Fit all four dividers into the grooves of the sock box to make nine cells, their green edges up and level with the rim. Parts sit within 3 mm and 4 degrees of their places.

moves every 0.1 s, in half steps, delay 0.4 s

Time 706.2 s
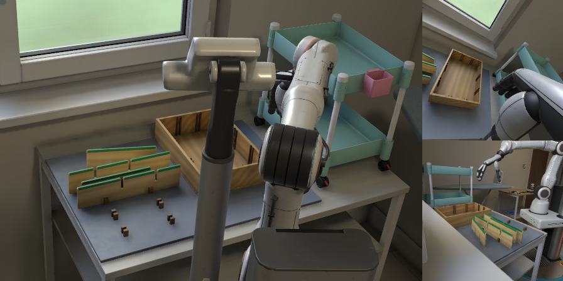C533 R566733630500600500492500600136t521485675i530648677m506649678r482650673l460647646e550668497

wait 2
Ri501500500m501500500r500485502l500497502
Ri503500500m502500500r501441491l502469509
Rm503500500r502416458l509424494
Ri503501500r503429424l511414454
Rr501468434l507445436
Rr501494465l501486451
Rl499502478
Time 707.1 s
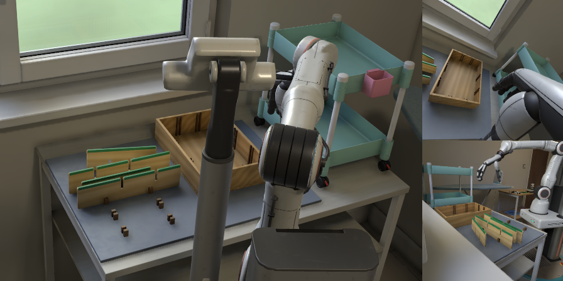C533 R566733630500600500492500600136t521485675i532648677m508649678r483589661l464609655e550668497

Ri500499500r501500497l501501492
R489502502497498499500t500506502i500494501m500494500l501500495
R472508504493498500500t500511502i500489501m500488500
R459512507483494499500t500511501i500493499m500488500
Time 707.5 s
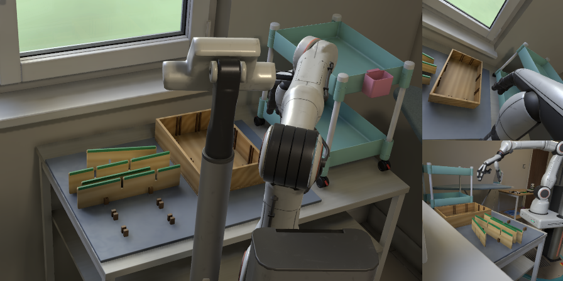C533 R566732630500600500492500600136t521484675i534648677m509649678r485556595l469555589e550668497

R453512509472490497500t500511500m500488500
R446516513466488495500t500509499i500494498m500488500
R440518514466486495500t500511500i500489500m500488500
R429520512469482496500t500512500i500488500m500488500
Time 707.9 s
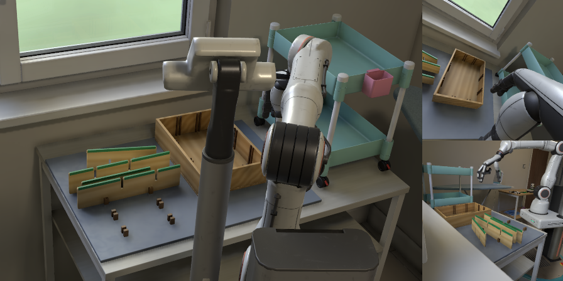C533 R561734631501600494490506599121t522494677i534635679m509638678r486557594l469555585e552667501

R417524511476478496500t500512500i500487500m500488500
R411524509492478498500t500510500i500488500m500488500
R412522504510478505500t500510500i500488500m500488500
R423518499524480511500t500510500i500488500m500488500
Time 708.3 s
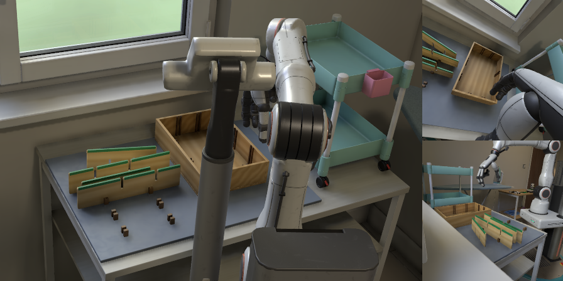C533 R547738632507595470480531593096t522507677i533625678m509624678r486557594l469555585e555666519

R437516495530484514500t500510500i500488500m500488500
R449512495534488516500t500509500i500488500m500488500
R454510494533488519500t500510500i500488500m500488500
R441514497527490516500t500510500i500488500m500489500
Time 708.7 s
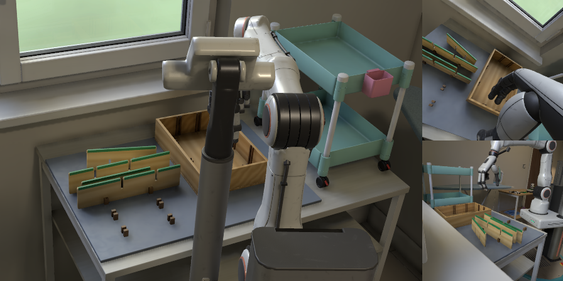C533 R529743634511596474464528589067t522521677i533609678m509608678r486557594l469555585e554666521

R426522502518496510500t500510500i500495500m500495500
R409526506t500511500i500495500m500497500
R403528508t500503499i500497499m500497499
R398528508502500503500t501510497i499492498m500493498r500501497l501501497
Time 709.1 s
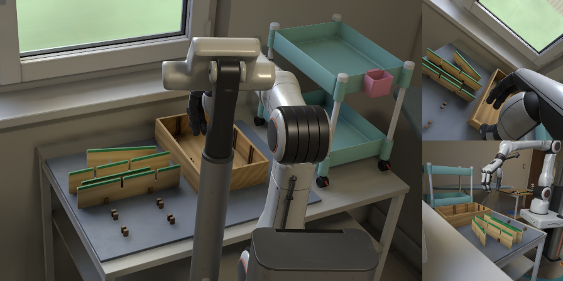C533 R516747634503600496454505588039t522533677i534594678m509593678r486557594l469555585e556666511

R401526509t499500500i500499500m501500500r500501500l501500500
R398528508t500507499i500498500m500499499r500500499l501500499
R401530509t499497501i501503501m500503501r500500502l500499502
R403532508t500500501i500501500m500500501l500500501
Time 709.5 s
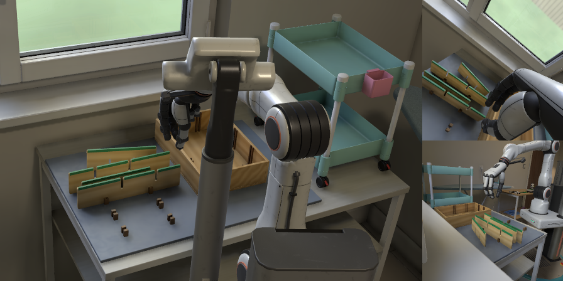C533 R495753636502600499453502588025t522542676i533588677m509588677r486557593l469556584e554665518

R410534508i500502501m500502501
R422534507
R437532505i500501500
R454524503
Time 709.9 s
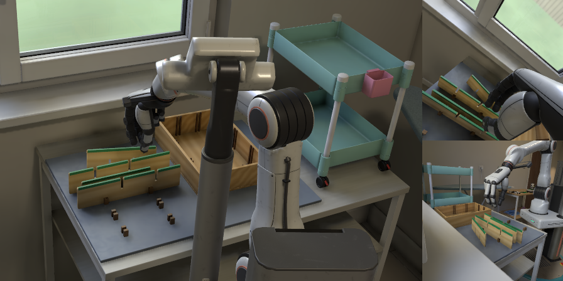C533 R472760638502600499453502588023t521544676i534588678m509588678r486557593l470555585e546667529

R473516503
R488508500
hold
R503498501
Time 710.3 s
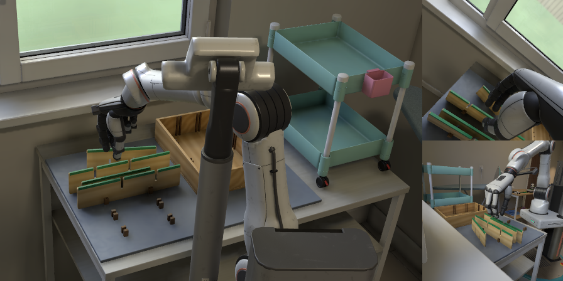C533 R457768639501600499453501588024t521544677i533589678m509589678r486557594l470556585e538670537

hold
hold
hold
hold
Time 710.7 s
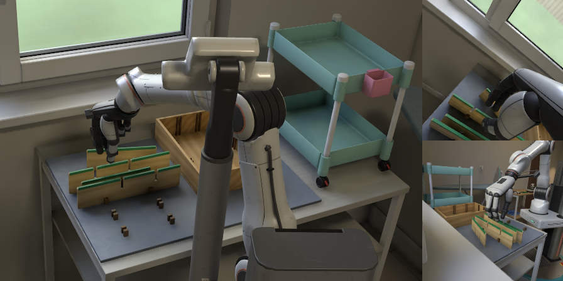C533 R455769639500600500453500588024t521544677i534589678m509589678r486557594l470556585e537670537

R503496498
R505496497
R503496498
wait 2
B500499500
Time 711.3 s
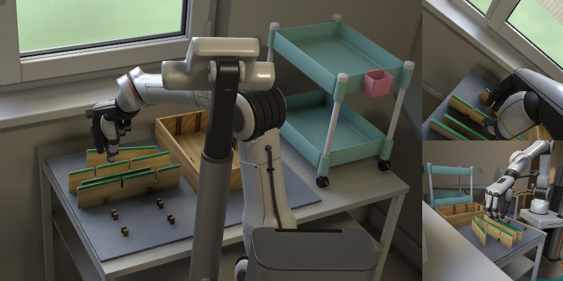C533 R455769639500600500453500588024t521544677i534589678m509589678r486557594l470556585e537670537

B500490500
B500475500
B500460500
B500450500
B500446500
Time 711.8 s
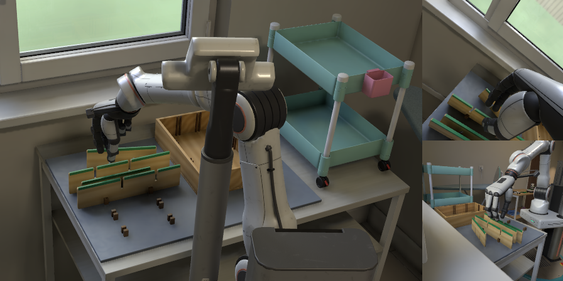C533 R456769639500600500453500588024t521544677i534589678m509589678r486557594l470556585e539670537

B500446500
B500453500
B500464500
B500480500
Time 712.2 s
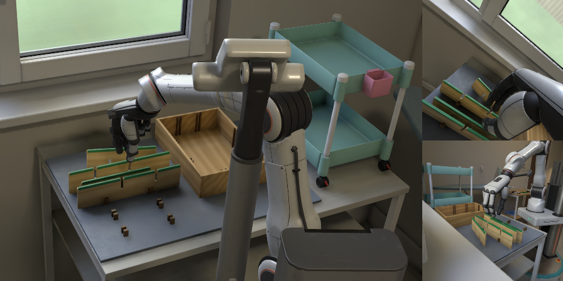C533 R474768641500600500453500588024t521544677i534589678m509590678r486557594l470556585e559670539

hold
hold
hold
hold
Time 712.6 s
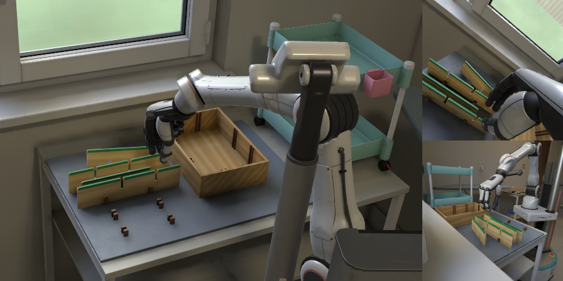C533 R493768642500600500453500588024t521544677i534589678m509589678r486557594l470556585e575670540

hold
R503510501
R504524502
R507540503
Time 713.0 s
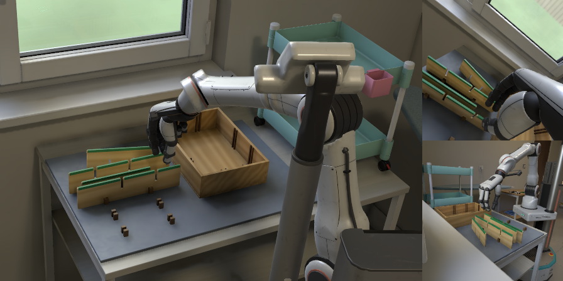C533 R492769642500600500453500588024t521544677i534589678m509590678r486557594l470556585e575670540

R507544503
R504546500
R502538499t500504500i500498500m500497500
R502526499t500506500i500496500m500495500
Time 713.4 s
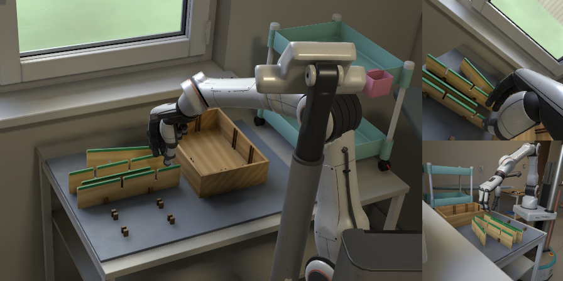C533 R493772643500600500453501588024t521544677i534589678m509590678r486557594l470556585e573671542

R502516499i500496500m500495500
R502508499t500505500i500496500m500495500
Rt500505500i500496500m500495500
Rt500505500i500496500m500495500
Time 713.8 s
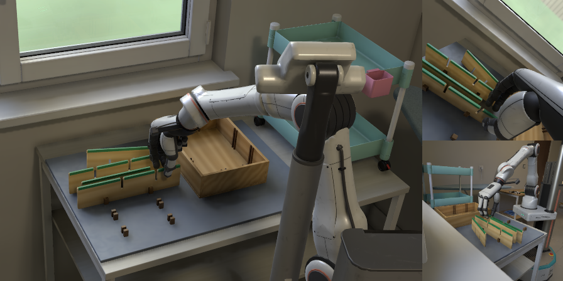C533 R493782643500600500453501588021t521546677i534588678m509588678r486557594l470556585e571672545

Rt500505500i500495500m500495500
Rt500505500i500495500m500495500
Rt500501500i500495500m500495500
Ri500495500m500500499
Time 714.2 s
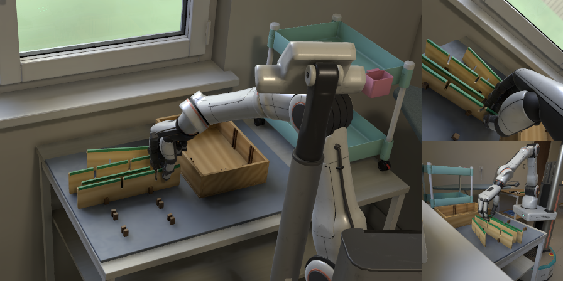C533 R493784643500600500453500588009t522552677i534583678m509581678r486557594l470556585e571672545

Rt500506498i500499499m500497498
Rt501515495i499497498m500495497r500500497l501500497
Rt502522493i498494497m499491497r500500496l501500496
Rt502522492i498491496m499490495r500500496l501501496
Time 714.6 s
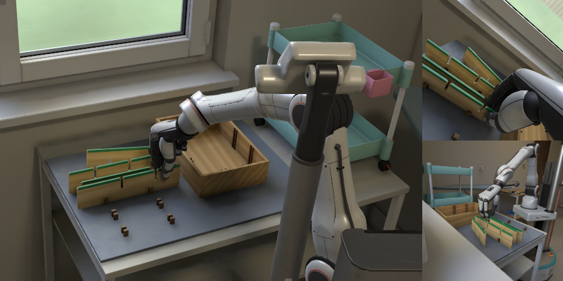C533 R493784643500600500453500588002t522554678i534578678m509577679r486557594l470556585e571672545

Rm499489495r500500496l501501496
Rr500500496l501501496
Ri498491497r500501496
R501496497r500501496l500501497
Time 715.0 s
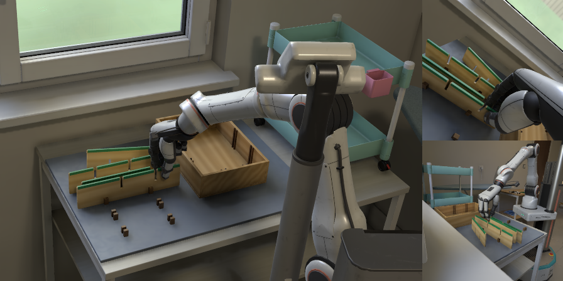C533 R493784643500600500453500588000t522557677i534578678m509578678r486557590l470556582e571672545

R499496498r500501496l500501497
hold
Rr499501497l500501497
hold
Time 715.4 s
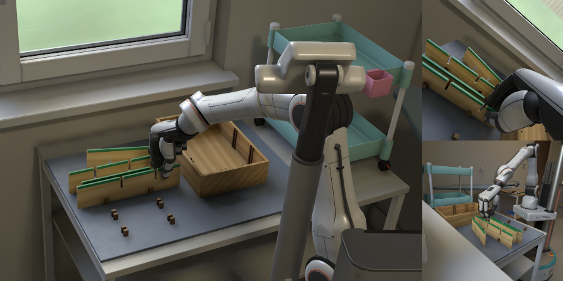C533 R493784643500600500453500588000t522557677i534578678m509577678r486557586l470557577e571672545

Rr499502498
R502494499
R502488499
R502484499t502520493r500502499l500501499
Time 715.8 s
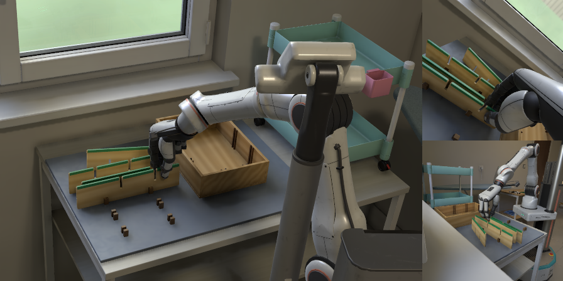C533 R493784643500600500453500588000t522557677i534578678m509577678r486558582l469558574e571672545

R502486499
R502490499
hold
hold
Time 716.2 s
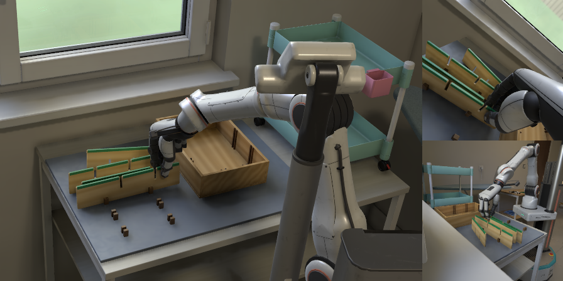C533 R493782643500600500453500588000t522557677i534578678m509577678r486560580l469559573e571672545

hold
R503484498
R503470498
R504458495
R505450492
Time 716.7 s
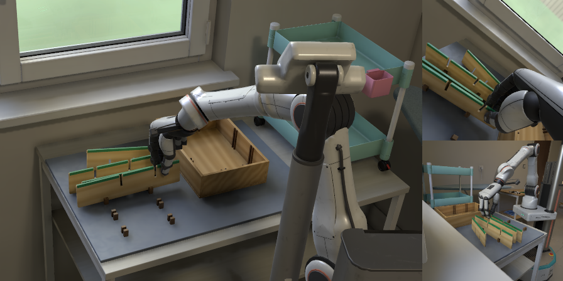C533 R493781643500600500453500588000t522557677i534578678m509577678r486561580l469560572e572672544

R507430488
R515416486
R530426495500506500500
R545448507500512500500
